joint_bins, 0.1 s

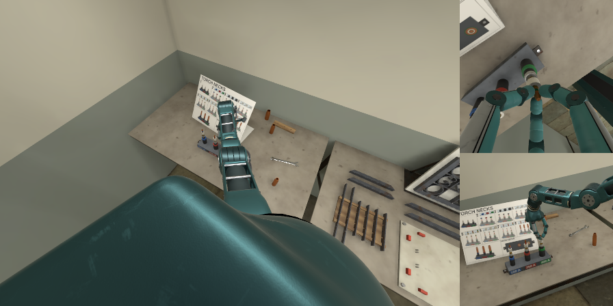R joints -56 49 42 -6 -67 -165, 395 455 157, -19 -17 -97, -72 -65 26, 8, tips 0 -12 152, 12 7 153, -10 6 153. Torso joints 837. Base. Camera 74 53 867, 34 40 -85, 76 -65 0

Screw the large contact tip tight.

128 128 127 121 126 143 0 128 128 128 127 128 127 128 128 127 128 128 128 128
